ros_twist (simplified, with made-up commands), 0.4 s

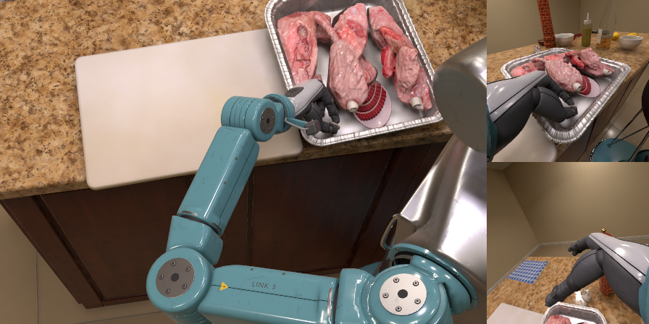R 440 -297 352, 64 55 -54, 68 -73 5, 96, tips 15 -12 123, 21 106 124, 4 106 125. L 346 -57 24, -55 -25 -80, -41 91 0, 0, tips 15 -37 124, 16 -56 126, 6 -44 71. Camera 105 535 1137, 26 -35 -90, -80 -60 0

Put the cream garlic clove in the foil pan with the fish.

right_twist: {linear: {x: 0.000, y: 0.000, z: 0.000}, angular: {x: 0.00, y: 0.00, z: 0.00}}
right_gripper: {position: 0.096}
right_thumb: {thumb_x: 0.000, thumb_y: 0.000, thumb_z: 0.000}
right_index: {index_x: 0.000, index_y: 0.000, index_z: 0.000}
right_middle: {middle_x: 0.000, middle_y: 0.000, middle_z: 0.000}
left_twist: {linear: {x: 0.000, y: 0.002, z: 0.013}, angular: {x: 0.00, y: 0.00, z: 0.00}}
left_gripper: {position: 0.001}
left_thumb: {thumb_x: 0.000, thumb_y: 0.011, thumb_z: 0.002}
left_index: {index_x: 0.000, index_y: -0.011, index_z: 0.003}
left_middle: {middle_x: 0.000, middle_y: 0.000, middle_z: 0.000}
